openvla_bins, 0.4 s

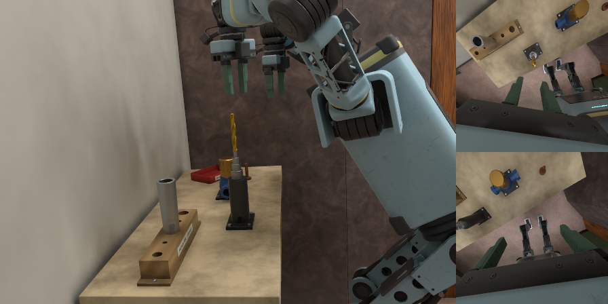R 158 -192 1328, 8 97 22, 41 -23 88, 110. L 21 -160 1041, 8 97 21, 75 -20 63, 36. Base. Camera 445, -8 -97 -22

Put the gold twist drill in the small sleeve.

128 128 128 128 128 128 255 131 126 125 128 128 128 84 128 128 128
